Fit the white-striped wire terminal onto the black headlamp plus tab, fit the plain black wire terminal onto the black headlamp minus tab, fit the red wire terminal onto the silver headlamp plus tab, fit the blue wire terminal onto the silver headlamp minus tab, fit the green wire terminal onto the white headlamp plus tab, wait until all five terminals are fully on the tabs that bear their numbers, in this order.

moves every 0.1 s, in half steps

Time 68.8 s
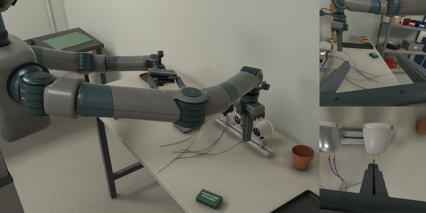C530 R570706532500600500546500411002e511628470 L500677580530514406411470467128e394660641

R503476502499476502500
R507486507500486500500
R507494507
hold
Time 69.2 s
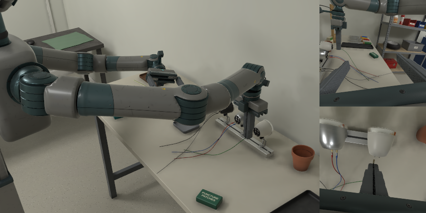C530 R571704533500600500553500415002e511627471 L500677580530514406411470467128e394660641

hold
hold
hold
R500496500
R503496502
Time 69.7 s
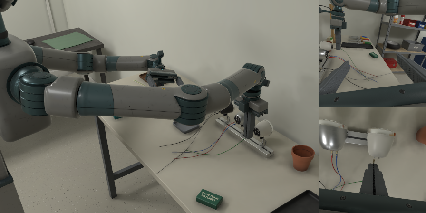C530 R571704533500600500553500415002e511627472 L500677580530514406411470467128e394660641

R504496505
R504496505
R502498504498500499500
R504496505
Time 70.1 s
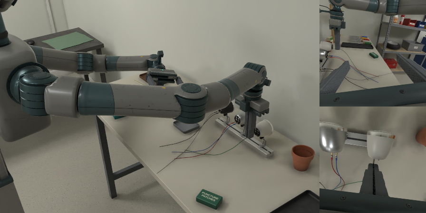C530 R572704534500600500553500415002e511627474 L500677580530514406411470467128e394660641

R507496507
R511496509501500498500
R516496512502500497500
R520498513503500495500
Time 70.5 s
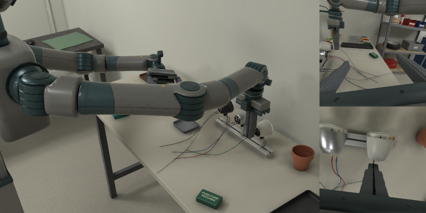C530 R573704534499600499553500415002e511627477 L500677580530514406411470467128e395660640

R520498513
R517498511
hold
hold
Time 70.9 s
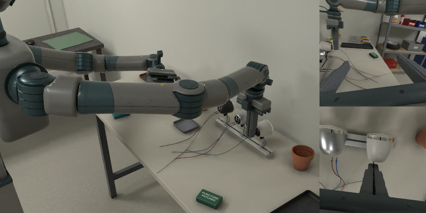C530 R574704534498600499553500415002e511627480 L500677580530514406411470467128e395660640

R510498506
R502498501502500494500 L500500500
R496498500
R494498498502500497500
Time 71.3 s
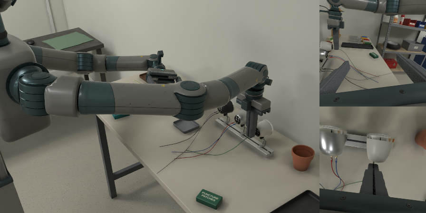C530 R574704534500600499553499415002e511627478 L501677580530514406411470467128e395660640

R494496498 L497498501
hold
hold
R493496500
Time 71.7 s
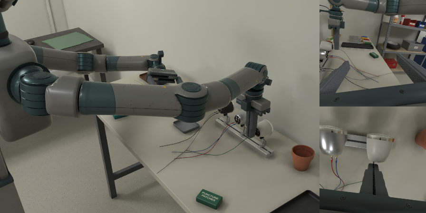C530 R574704534500600500553500415002e511627476 L501677581530514406411470467128e395660641

R492496497
R493496500
R494496498500500500510
R494496498499500502506
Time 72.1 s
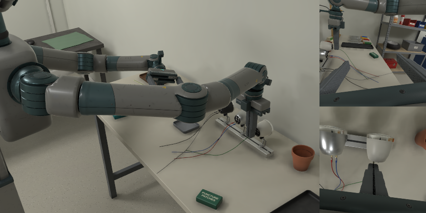C530 R574704534501600500553500415002e511627475 L501677580530514406411470467128e394660641

R494494498
R494490498
R491476499
R491458499
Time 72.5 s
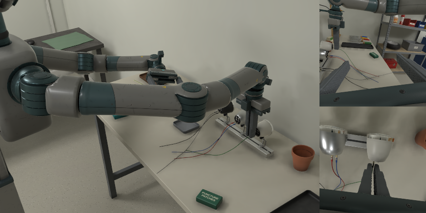C530 R573703534500600500553500415006e511627476 L501677580530514406411470467128e394660641

R489432502500500500540 L494496498
R487416506500500500540
R481402511500500500540e503452499
R473394516500500500540
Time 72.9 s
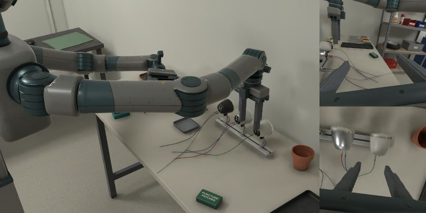C530 R571689535500600500553500415079e512622474 L500677580530514406411470467128e394661641

R469390516500500500540
R468394517500500500540
R471408515500500500524
R477430514
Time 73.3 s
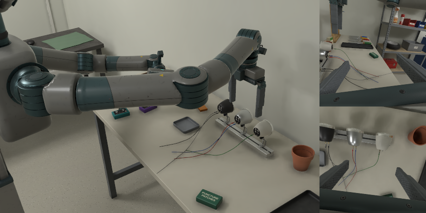C530 R567672538501600500553500415128e512613472 L500677580530514406411470467128e394661641

R485456509
hold
hold
R496496500
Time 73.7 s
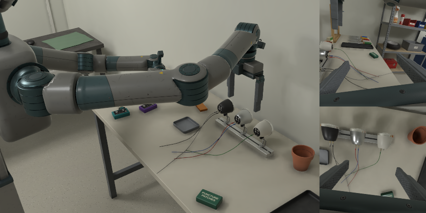C530 R566669539500600500553500415128e512611473 L500677580530514406411470467128e394661641

hold
hold
hold
hold
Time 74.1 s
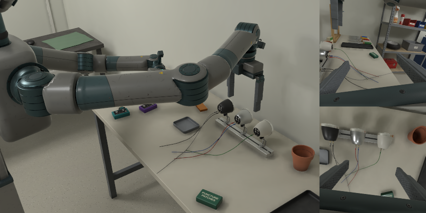C530 R566669539500600500553500415128e512611473 L500677580530514406411470467128e394661641

hold
hold
hold
hold
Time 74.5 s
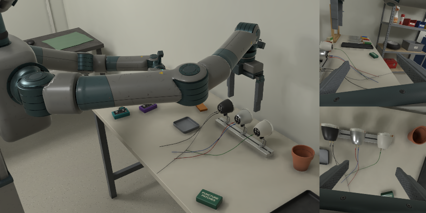C530 R566669539500600500553500415128e512611473 L500677580530514406411470467128e394661641

hold
hold
hold
hold
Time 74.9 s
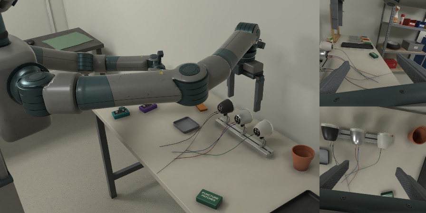C530 R566669539500600500553500415128e512611473 L500677580530514406411470467128e394661641

hold
hold
hold
hold
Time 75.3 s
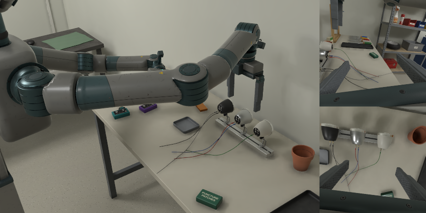C530 R566669539500600500553500415128e512611473 L500677580530514406411470467128e394661641

done
